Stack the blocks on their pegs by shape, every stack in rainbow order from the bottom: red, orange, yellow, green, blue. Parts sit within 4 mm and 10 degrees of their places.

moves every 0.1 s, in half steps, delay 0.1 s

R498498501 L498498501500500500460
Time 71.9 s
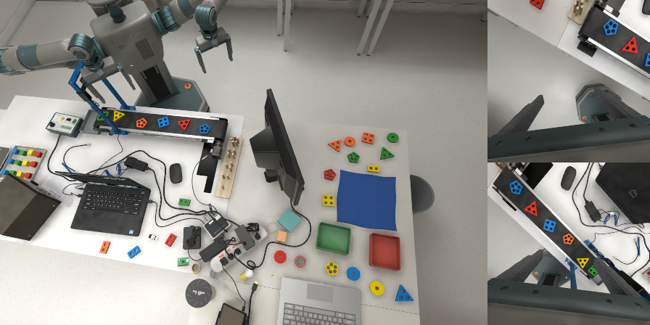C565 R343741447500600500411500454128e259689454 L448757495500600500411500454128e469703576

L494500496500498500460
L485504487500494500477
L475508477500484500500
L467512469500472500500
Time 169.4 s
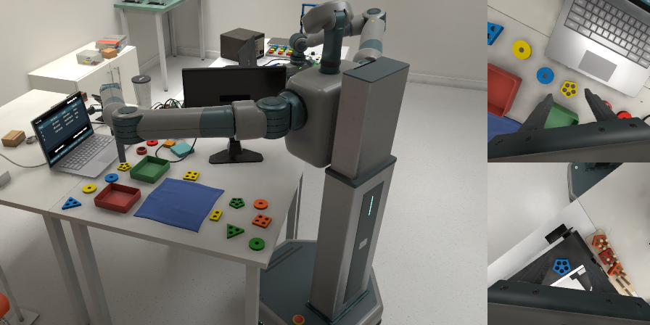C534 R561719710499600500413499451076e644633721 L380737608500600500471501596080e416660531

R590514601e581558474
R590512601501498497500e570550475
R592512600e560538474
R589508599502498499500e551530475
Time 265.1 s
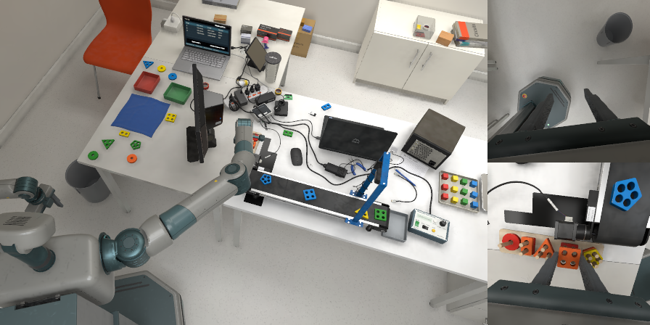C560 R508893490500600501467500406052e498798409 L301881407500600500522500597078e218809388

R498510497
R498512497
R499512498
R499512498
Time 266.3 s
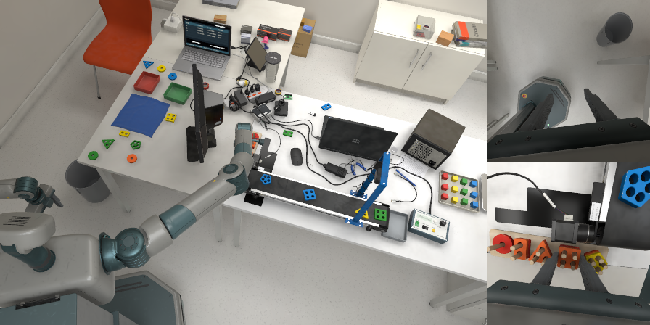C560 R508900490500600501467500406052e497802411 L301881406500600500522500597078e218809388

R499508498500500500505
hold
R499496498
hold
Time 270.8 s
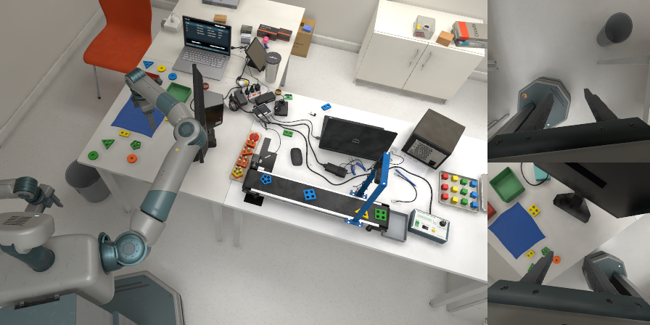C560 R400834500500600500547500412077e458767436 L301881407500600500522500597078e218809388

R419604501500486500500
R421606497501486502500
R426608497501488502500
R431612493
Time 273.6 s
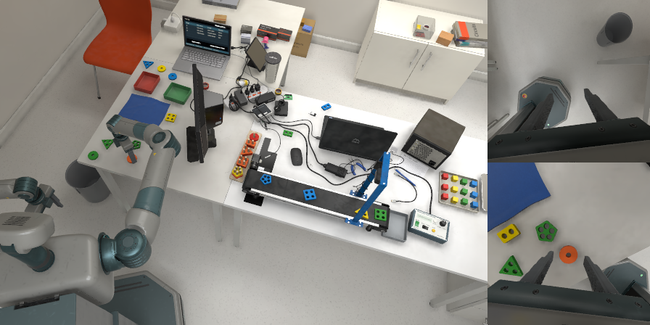C560 R365901496500600500556500417077e429803448 L301881406500600500522500597078e218809388

R502528499
R499514498
hold
hold
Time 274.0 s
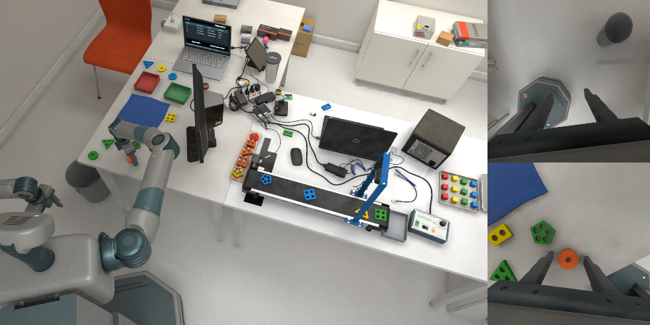C560 R365907496500600500556500417077e427807448 L301881406500600500522500597078e218809388

R501498497500500500460
R501498497500500500460
R501498497500500500460
R502500499500500500490
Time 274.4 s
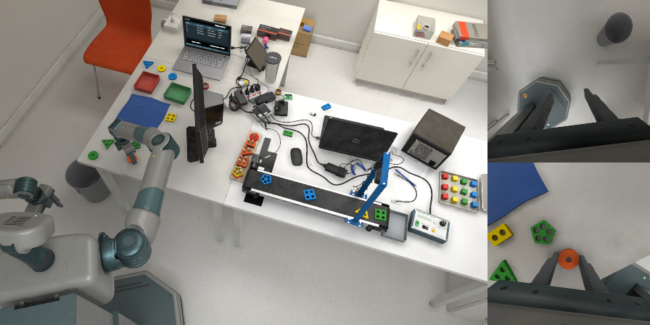C560 R365907496500600500556500417050e428807448 L301881406500600500522500597078e218809388

R501498497500500500490
R501498497500500500490
hold
hold
R502498499
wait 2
R501480497
R502460499
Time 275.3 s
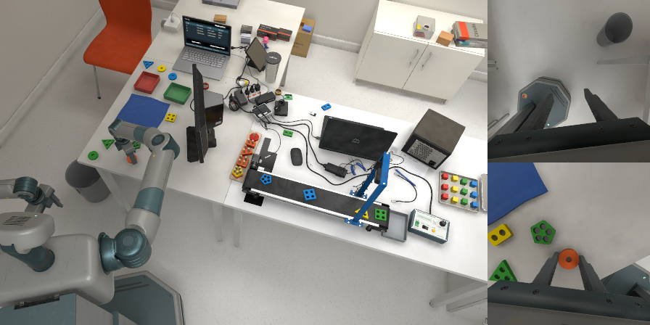C560 R365907496500600500556500417050e427807448 L301881406500600500522500597078e218809388

R503426498500498500500
R508400497
R514380496500496500500e523430499 Le500500500
R524372496500494500500e528424496
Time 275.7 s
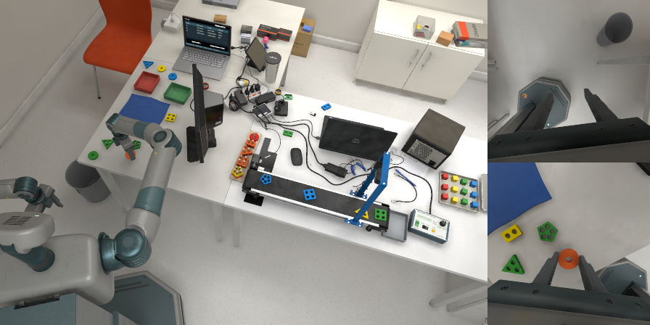C560 R366894496500600501557500418050e430801448 L301881406500600500522500597078e218809388

R532370493498494501500
R543374493497494499500
R552376492497494499500
R561380491499492498500
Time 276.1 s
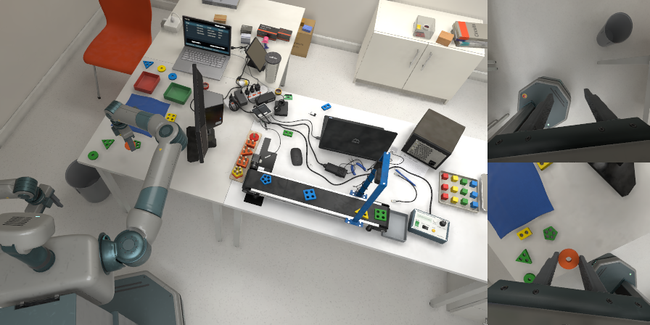C560 R372872496500600501560501420050e438787446 L301881406500600500522500597078e218809388

R565382490
R567384489499494498500
R567384489497494499500
R568384491499492498500e543444471
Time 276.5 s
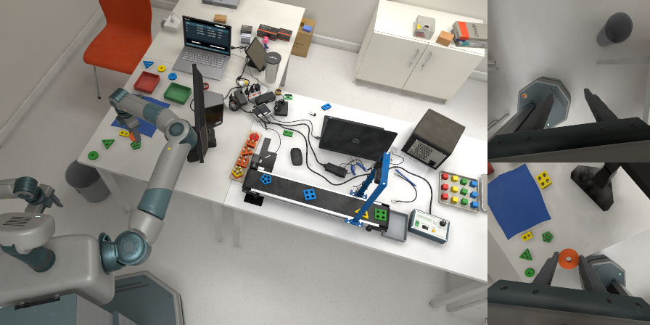C560 R383852494500600501563500423050e448777442 L301881406500600500522500597078e218809388

R568384491500492500500
R567384492500492500500
R565384490
R567384492499494498500
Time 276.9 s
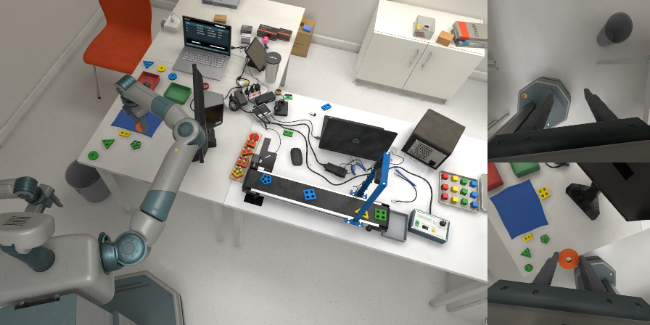C560 R395832493500600501567501426050e457768436 L301881406500600500522500598078e218809388

R567384489499494498500
R567384489499494498500
R564388488500494500500e513456477
R560396489e509456477
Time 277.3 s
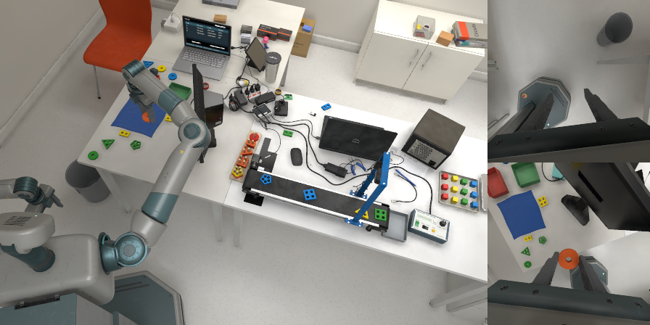C560 R406812492500600500569500428050e463760431 L301881406500600500522500598078e218809388

R552410492
R542428494499498498500
R528448496
R518466495
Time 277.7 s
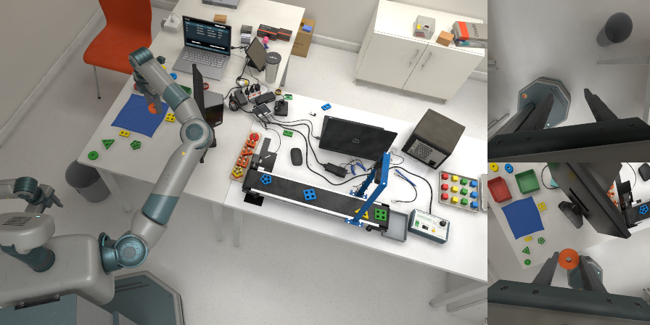C560 R415797491499600500571500429050e465754427 L301881406500600500522500597078e218809388

R508480494
R504490495502500499500
hold
R499498498
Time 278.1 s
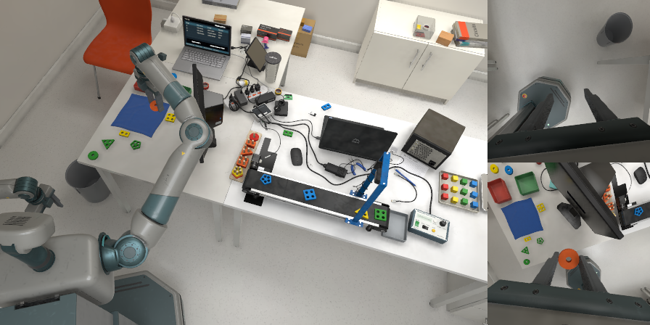C560 R417793491500600500571500430050e465752426 L301881406500600500522500597078e218809388

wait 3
R498498497
hold
hold
B502499499
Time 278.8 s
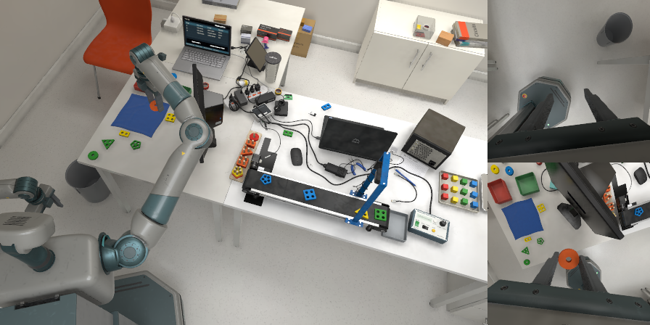C560 R417794491500600500571500430050e465752426 L301881406500600500522500597078e218809388

B508496496
B517490491
B525485487
B533481483
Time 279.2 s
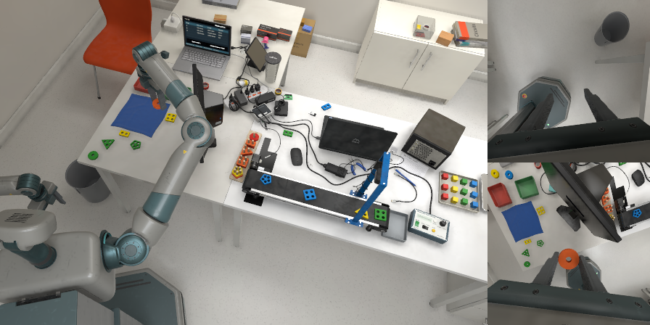C560 R421793494501600501570500428050e468752428 L304881412500600501524499597078e220809394

B540477479
B546473475
B549470473
B552469472
